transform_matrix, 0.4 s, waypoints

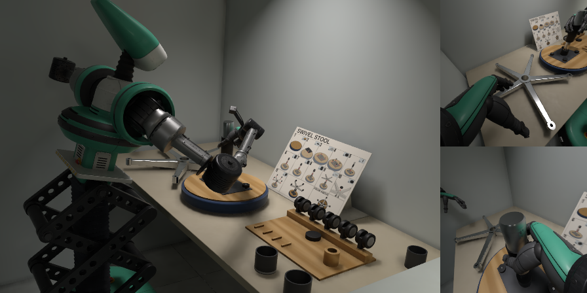R 510 -17 231, -38 63 -68, 79 60 11, 27, tips 21 24 123, 25 62 124, 7 69 126, -10 44 55, -22 42 50. L 371 524 229, -15 -46 -88, -96 29 0, 96, tips 15 12 123, 21 -106 124, 4 -106 125, -12 -107 122, -28 -104 102. Base. Camera -478 -1505 761, 52 80 -29, 84 -53 5
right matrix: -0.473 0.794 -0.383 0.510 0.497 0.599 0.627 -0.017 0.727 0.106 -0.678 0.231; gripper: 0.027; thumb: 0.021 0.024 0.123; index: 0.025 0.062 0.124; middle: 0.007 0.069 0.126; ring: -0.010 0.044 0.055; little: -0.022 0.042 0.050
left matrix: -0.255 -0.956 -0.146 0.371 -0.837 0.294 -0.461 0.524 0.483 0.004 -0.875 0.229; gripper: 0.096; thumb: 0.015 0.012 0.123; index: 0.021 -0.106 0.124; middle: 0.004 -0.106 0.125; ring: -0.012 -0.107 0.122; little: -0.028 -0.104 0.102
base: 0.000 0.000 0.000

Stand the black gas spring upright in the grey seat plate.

right matrix: -0.473 0.793 -0.384 0.510 0.500 0.600 0.624 -0.017 0.726 0.103 -0.681 0.228; gripper: 0.035; thumb: 0.019 0.019 0.124; index: 0.025 0.070 0.124; middle: 0.007 0.075 0.125; ring: -0.010 0.043 0.057; little: -0.021 0.041 0.051
left matrix: -0.255 -0.956 -0.146 0.371 -0.837 0.294 -0.461 0.524 0.483 0.005 -0.875 0.229
